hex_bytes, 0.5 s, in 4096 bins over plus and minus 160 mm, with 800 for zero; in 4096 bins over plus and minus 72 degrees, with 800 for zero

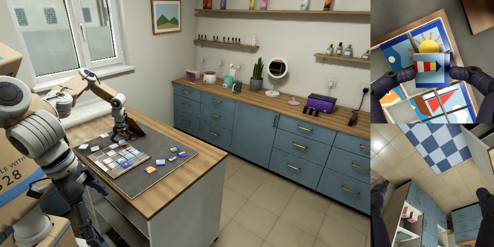R -197 426 352, 28 96 6, -20 0 98, 126, tips 0 -74 146, 0 74 147. L -406 776 1203, -9 98 19, 89 0 46, 43, tips 0 30 130, 0 -29 131. Base. Camera 1675, 0 47 88, 100 0 0

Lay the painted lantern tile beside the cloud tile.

8008008008008008000008008008008008008001B5ABB6E485B7FE655C7E8007D87F780083F7E6800800800
